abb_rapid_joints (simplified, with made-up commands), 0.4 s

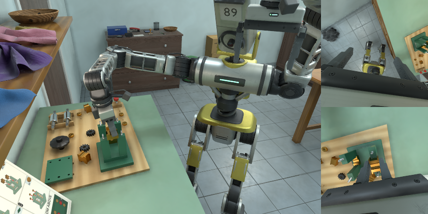R joints 114 63 -108 90 -70 96 74, 434 -348 990, -11 12 -99, 74 67 0, 26. L joints 160 4 -139 55 -17 111 -148, 392 95 1305, 0 0 -100, 0 -100 0, 110. Torso joints 366. Base. Camera 969 80 1486, -78 -35 -51, -40 91 0
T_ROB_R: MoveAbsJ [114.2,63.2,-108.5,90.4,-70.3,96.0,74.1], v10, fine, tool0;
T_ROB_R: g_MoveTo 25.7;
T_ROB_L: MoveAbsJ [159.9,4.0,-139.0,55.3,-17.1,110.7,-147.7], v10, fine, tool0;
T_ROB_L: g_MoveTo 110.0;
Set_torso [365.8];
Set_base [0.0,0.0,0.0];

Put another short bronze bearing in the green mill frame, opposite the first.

T_ROB_R: MoveAbsJ [113.5,63.5,-108.7,90.7,-70.7,95.1,74.0], v20, fine, tool0;
T_ROB_R: g_MoveTo 0.2;
T_ROB_L: MoveAbsJ [159.8,3.9,-139.0,55.3,-17.1,110.7,-147.8], v10, fine, tool0;
